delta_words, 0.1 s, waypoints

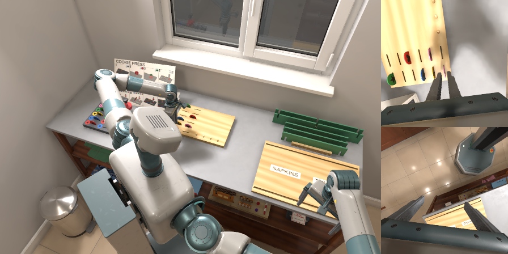R 420 997 391, 0 100 0, -60 0 80, 128. L -148 1256 1082, 0 100 0, -37 0 -93, 17. Base. Camera 1330, -3 77 64, 100 4 0

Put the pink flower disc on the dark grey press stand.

R right 0 tipaway 0 L down 27 tipaway 0 B500500500
